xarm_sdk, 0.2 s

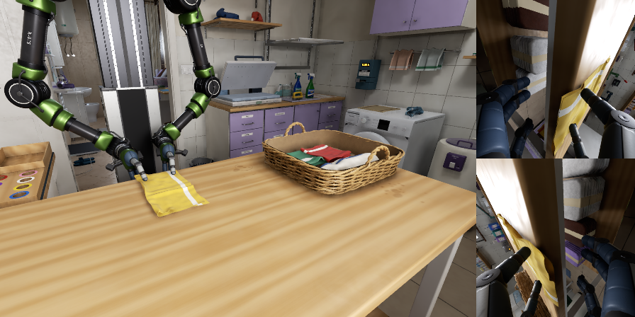R 332 -67 856, 77 19 -61, -62 0 -78, 78, tips 0 -48 145, 12 48 146, -12 47 146. L 332 35 856, 77 -16 -62, 62 0 78, 78, tips 0 48 146, 12 -47 146, -12 -47 146. Base. Camera 1187 -195 1263, -79 49 -36, 53 85 0
right.set_servo_cartesian([332.0, -66.8, 855.7, -127.9, 6.9, -81.2])
right.set_gripper_position(528)
right.move_thumb(0.0, -48.0, 145.5)
right.move_index(11.5, 47.6, 146.4)
right.move_middle(-11.5, 47.4, 146.5)
left.set_servo_cartesian([332.2, 34.6, 856.0, 128.2, 5.6, 83.0])
left.set_gripper_position(527)
left.move_thumb(0.0, 48.1, 145.5)
left.move_index(11.5, -47.1, 146.5)
left.move_middle(-11.5, -47.2, 146.5)
base.move(0.0, 0.0, 0.0)

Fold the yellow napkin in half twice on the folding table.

right.set_servo_cartesian([326.3, -66.7, 851.9, -124.7, 6.3, -80.9])
right.set_gripper_position(431)
right.move_thumb(0.0, -42.5, 145.6)
right.move_index(11.5, 47.2, 146.4)
right.move_middle(-11.5, 47.1, 146.5)
left.set_servo_cartesian([326.6, 34.8, 853.2, 124.8, 4.9, 82.6])
left.set_gripper_position(512)
left.move_thumb(0.0, 45.8, 145.7)
left.move_index(11.5, -46.8, 146.5)
left.move_middle(-11.5, -46.7, 146.2)
base.move(-0.1, 0.0, 0.0)
